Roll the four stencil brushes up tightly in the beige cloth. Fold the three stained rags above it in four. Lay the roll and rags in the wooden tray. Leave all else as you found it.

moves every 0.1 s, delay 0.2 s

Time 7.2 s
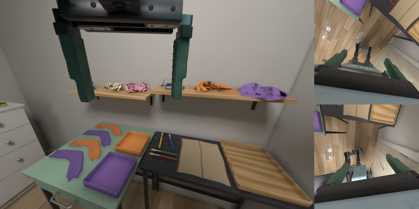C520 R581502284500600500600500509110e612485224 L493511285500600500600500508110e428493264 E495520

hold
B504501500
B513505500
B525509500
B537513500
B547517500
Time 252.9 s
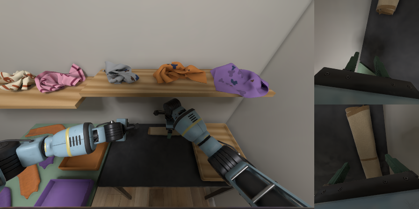C542 R518645349500600506501494600105e562600283 L456636347500577564499564423045e387580278 E500542

R500504500
R500506500
R500506500
R500506500
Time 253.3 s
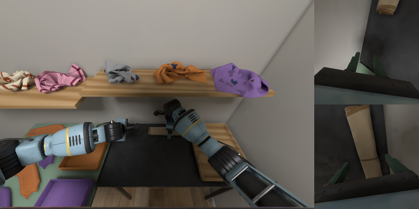C542 R518646349500600506501494600105e562601283 L456636347500577564499564423040e387579279 E500542

R500506500
R500506500
R500506500
R500505500
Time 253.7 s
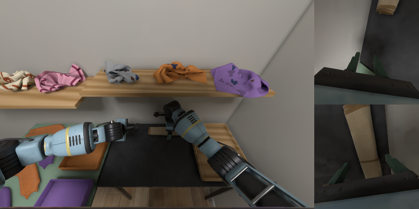C542 R519649350500600506501494600105e562601282 L456636347500577564499564423040e387579279 E500542

R500505500
R500506500
R500506500
R500505500
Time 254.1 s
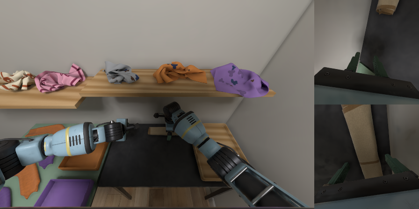C542 R519651350500600506501494600105e561601282 L456636347500577564499564423040e387579279 E500542

R500505500
R500504499
hold
hold
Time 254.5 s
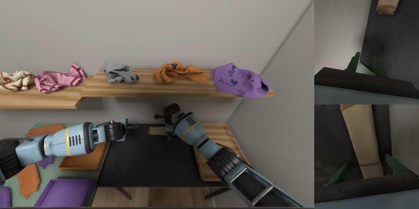C542 R519653350500600506501494600105e561602282 L456636347500577564499564423040e387579279 E500542

R500501500500500500497
hold
R500501500500500500497
hold
R500501500500500500497
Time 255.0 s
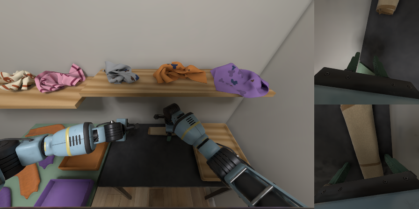C542 R519653349500600505501495600102e561602282 L456636347500577564499564423040e387579279 E500542

hold
R500501500501500500497
hold
R500501500500500500497
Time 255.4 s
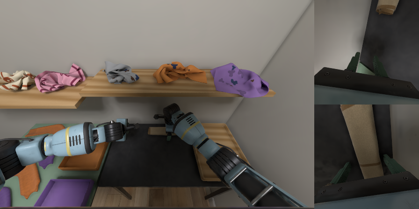C542 R519653349500600505501495600095e561602282 L456636347500577564499564423040e387579279 E500542

hold
R500501501500500500497
hold
R500500501501500500497
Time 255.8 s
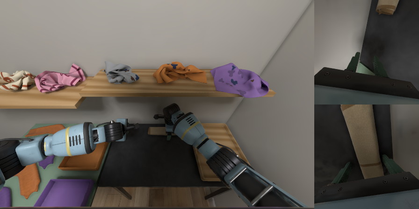C542 R519653349500600505501495600089e561602282 L456636347500577564499564423040e387579279 E500542

hold
R500501500501500500497
hold
R500501500500500500497
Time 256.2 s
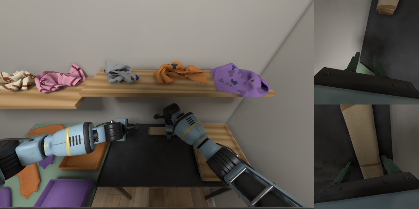C542 R519653349500600505501495600083e561602282 L456636347500577564499564423040e387579279 E500542

hold
R500501500500500500497
hold
R500500500500500500497
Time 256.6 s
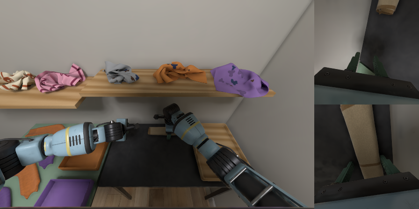C542 R519654349500600505501495600074e561602282 L456636347500577564499564423040e387579279 E500542

hold
R500500500500500500497
hold
R500500500500500500497
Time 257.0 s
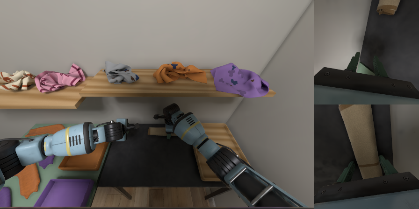C542 R519654349500600505501495600071e561602282 L456636347500577564499564423040e387579279 E500542

hold
R500500500500500500497
hold
R500500500500500500497
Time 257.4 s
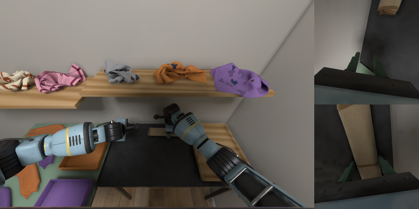C542 R519654349500600505501495600065e561602282 L456636347500577564499564423040e387579279 E500542

hold
R500500500500500500497
hold
R500500500500500500497
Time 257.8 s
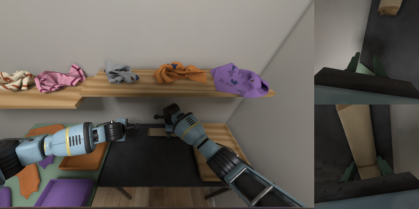C542 R519654349500600505501495600059e561602282 L456636347500577564499564423040e387579279 E500542

hold
R500501500500500500497
hold
R500501500500500500497
